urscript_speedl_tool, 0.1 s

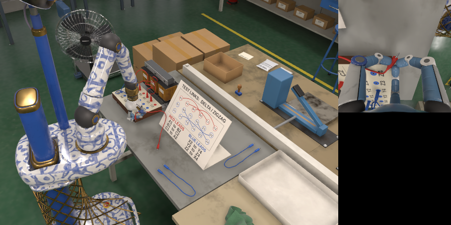R -186 1297 1451, 1 100 0, -100 1 -8, 10, tips 0 -16 132, 9 8 131, -9 7 131. Base. Camera 1359, 1 65 76, 100 -1 0

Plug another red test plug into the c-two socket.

speedl(in_tool([0.000, 0.004, 0.049, 0.00, 0.00, 0.00]), a=5)
rq_move(244)
set_thumb([0.000, 0.000, 0.000])
set_index([0.000, 0.000, 0.000])
set_middle([0.000, 0.000, 0.000])
set_base([0.000, 0.000, 0.00])
